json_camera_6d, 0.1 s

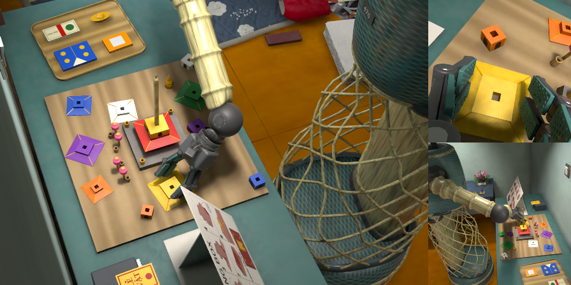R -111 106 1633, -61 71 36, -57 -71 42, 67. Camera 1478, 7 -55 -83
{"arm": {"position": [-0.111, 0.106, 1.633], "rotation": [-0.552, -0.055, -0.832, -0.569, -0.705, 0.424], "gripper": 0.067}}

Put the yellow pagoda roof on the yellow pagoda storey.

{"arm": {"position": [-0.111, 0.106, 1.633], "rotation": [-0.552, -0.055, -0.832, -0.569, -0.705, 0.423], "gripper": 0.046}}
